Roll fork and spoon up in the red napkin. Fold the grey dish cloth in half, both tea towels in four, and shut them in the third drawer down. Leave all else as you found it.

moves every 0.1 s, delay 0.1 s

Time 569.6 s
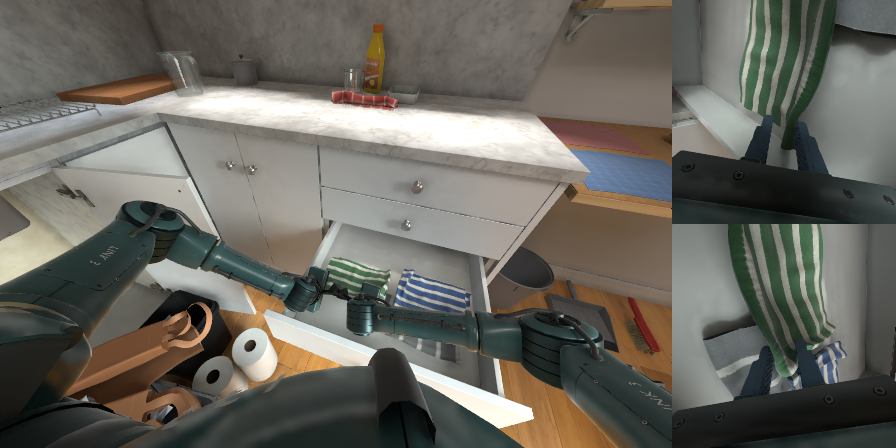C543 R526655335521577560525436573028e582588280 L493655347521577560474564427028e424565313 E512542

R497484490e505493504 L496484490499500500500
R500481491499500500500 L497482491498500501500
R503479490498500501500 L497479493498500501500
R506476492498500501500 L499476495498500501500e494480503
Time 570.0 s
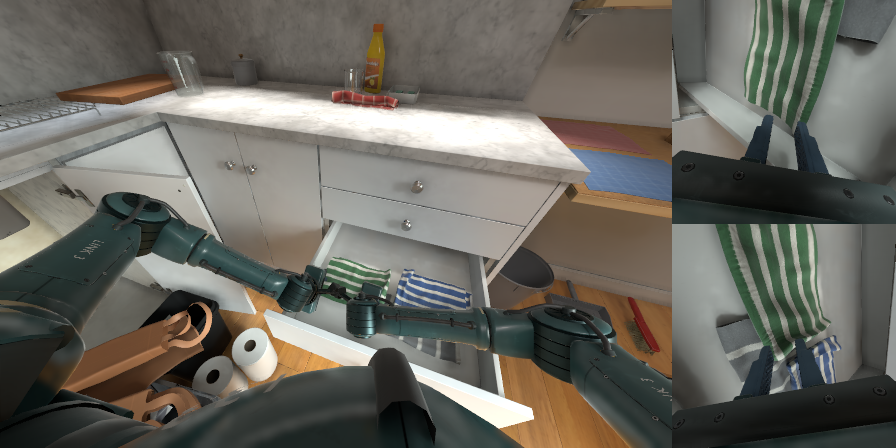C543 R526647330520579558526438574028e586584281 L492647342520579558474562426028e420559313 E512542

R508475493498500501500 L498475497498500500500
R510476494498500500500 L499475498498500501500
R512476495498500500500 L500476499498500501500
R514477495498500501500 L500477501
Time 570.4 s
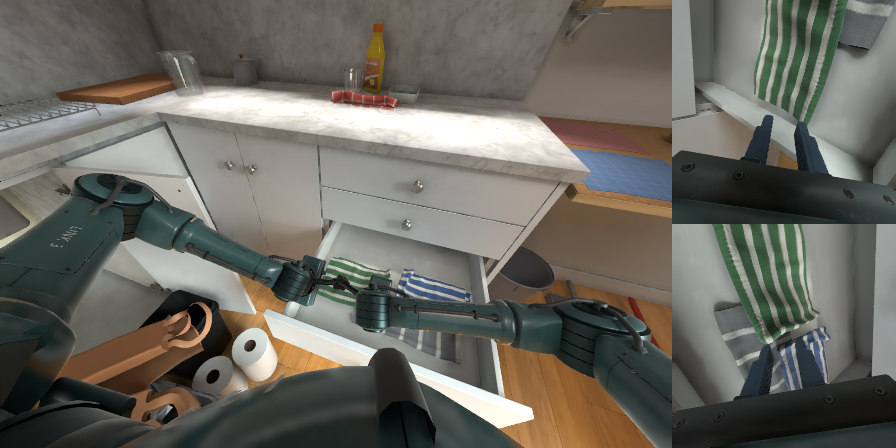C543 R529637328520580556526440576028e591581281 L491637341520580556473559424028e418553313 E512542

R515478496498500501500 L499479503498500500500
R515480497 L499480503498500501500
R516482498498500500500 L499481504498499501500
R516483498 L499483504e498485500
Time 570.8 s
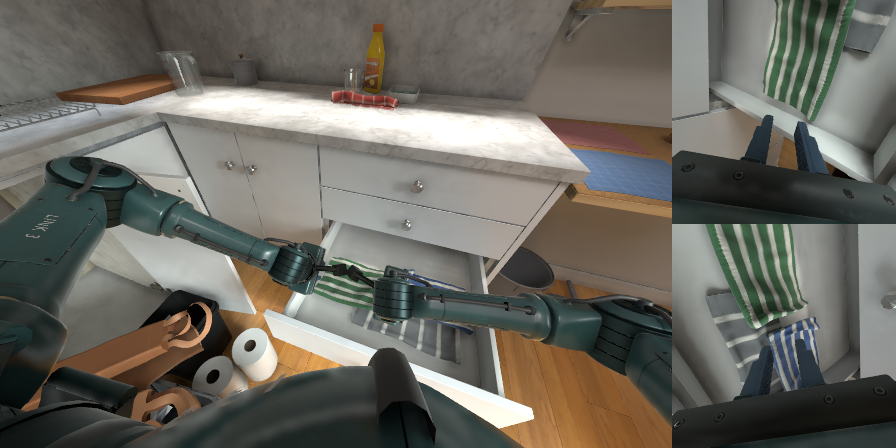C543 R536628326519582554527442577028e598576280 L491628342519582554473557423028e415546313 E512542

R516485498498500501500 L499485505499500500500
R516486500 L500487506498500500500
R515488500 L500488506
R515489500499501500500 L500488507499500501500
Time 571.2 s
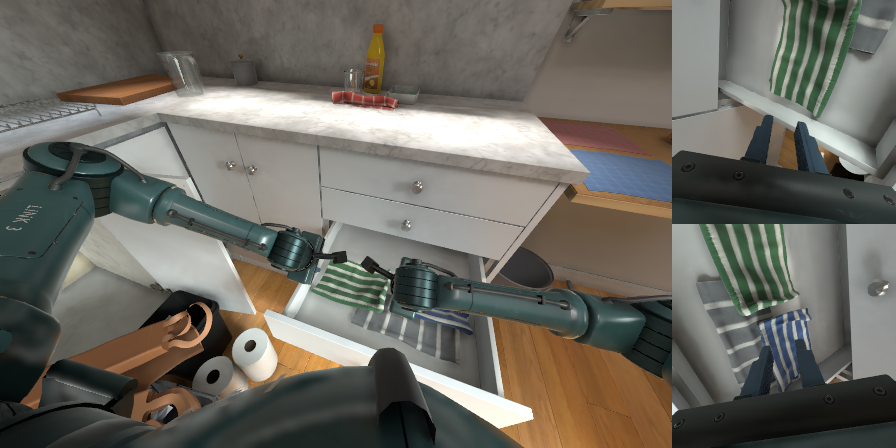C543 R543622326518583552527445579028e605572278 L491623344518583552473555421028e414541313 E512542

R514490501 L500490506
R509494501499500500500 L501494504
hold
L500500500
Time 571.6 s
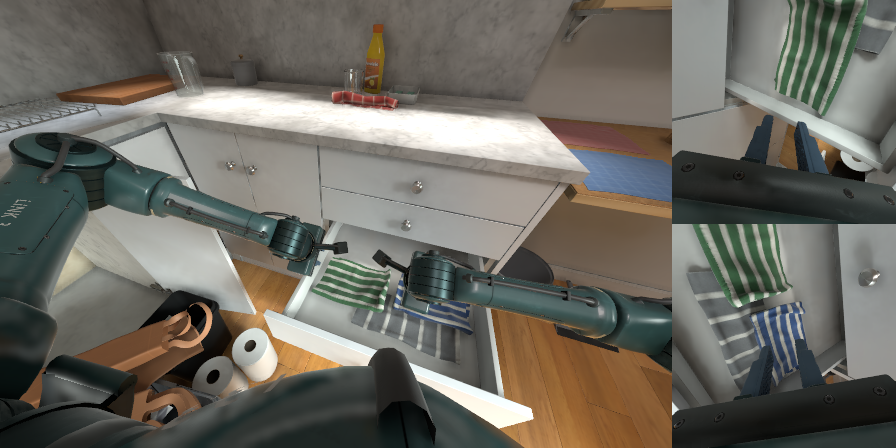C543 R547619326518584551528446579028e610569275 L491619346518584552473555421028e414538313 E512542

hold
R499501501500500501540 L500501500
R493505506498500503540 L502506502499500500500
R488509512497499505540 L504512505
R484511516496499507537e491502508 L505516506498500501500
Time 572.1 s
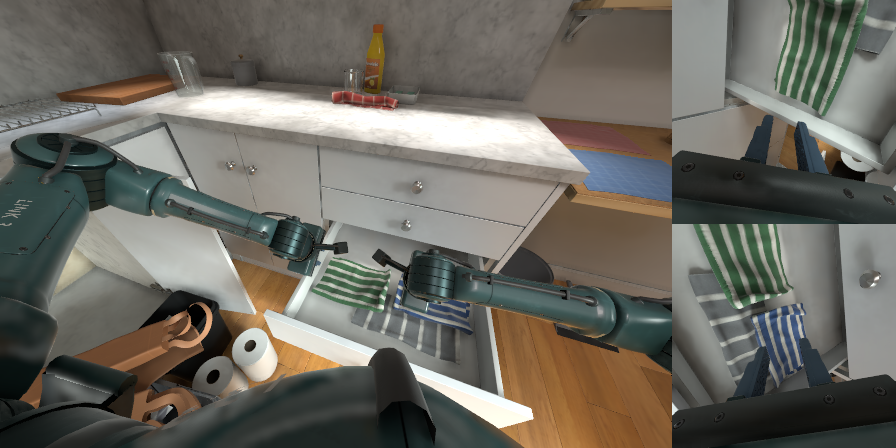C543 R545620328516585550529448580047e608570277 L491621347518584551473554420028e415539314 E512542

R483513518495499508500 L505518506
R481515520494498510500 L506520508498500501500e512507505
R481518520494498511500 L506522508498500501500e514509505
R481521520494498512500 L507524509498500501500e515511505
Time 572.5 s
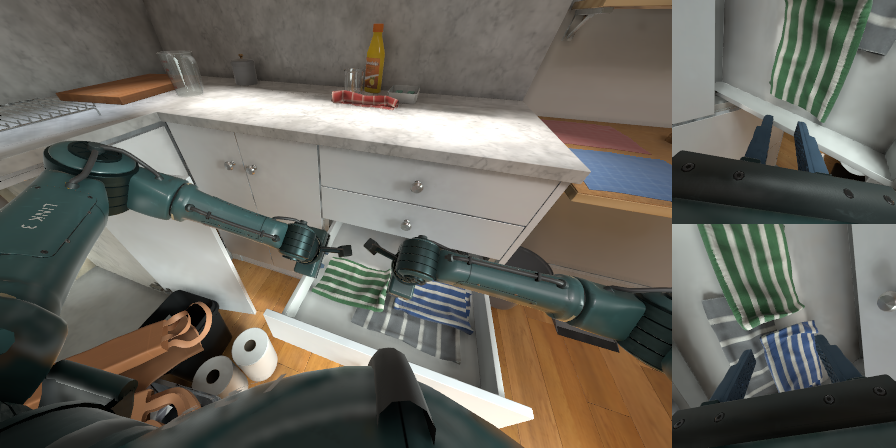C543 R538626336503590543533459585080e603571279 L493628350517586549472551419028e421543316 E512542

R482524520493498513500 L506527509497500501500
R485526519492498514500 L506529510497501501500
R488527518492498514500 L506529510497501501500
R493528515493498513500 L505529509
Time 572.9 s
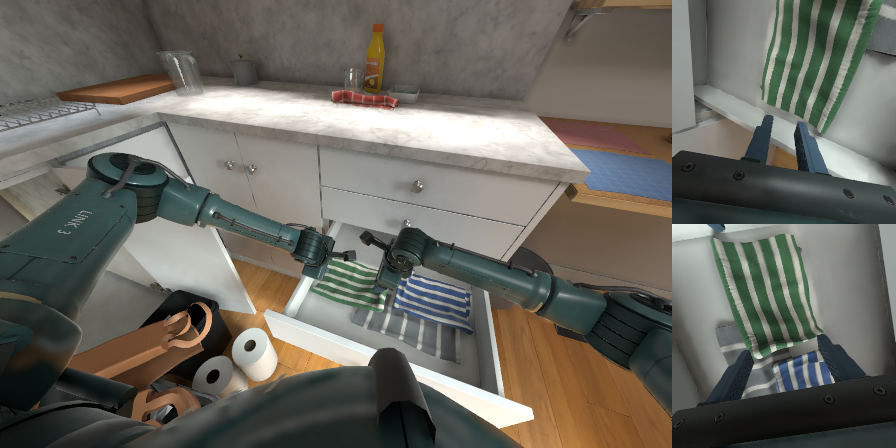C543 R530636344485594532537476590080e597576281 L496640354516588545471548417028e428549318 E512542

R497528512493497512500 L505528509498500501500
R500527509494497510500 L504526508498500501500
R501526508496497508500 L503524508498500500500
R502525506497498506500 L501521506498500500500e513511500
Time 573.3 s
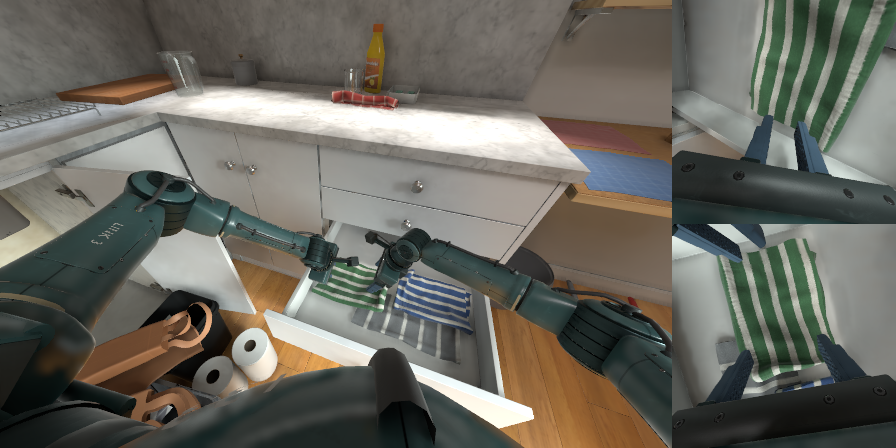C543 R529647348470593522536490593080e594580280 L498651357515589542470545416028e433555318 E512542

R502523505497498505500 L501519505
R502521504497498504500 L502517505499500501500
R503518503497498504500 L501515504
R502511501 L501508502
